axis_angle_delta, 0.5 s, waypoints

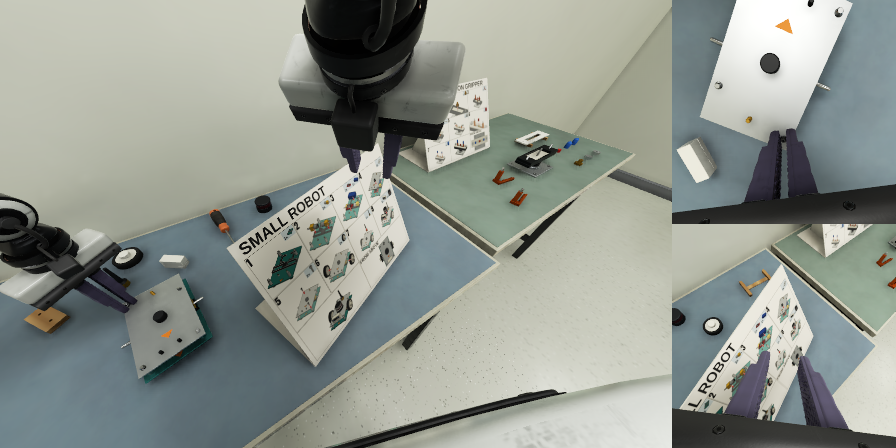R 416 -122 1203, 50 -29 -82, -51 -86 0, 36. L 450 385 910, 0 0 -100, -87 49 0, 8. Base. Camera 149 -16 1372, 68 -14 -72, -20 -98 0

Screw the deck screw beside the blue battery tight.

right position: 0.0 0.0 0.0
left position: 0.0 0.0 0.0; rotation: 0.00 0.00 -1.00 61.8; gripper: 0.0
base: 0.0 0.0 0.0
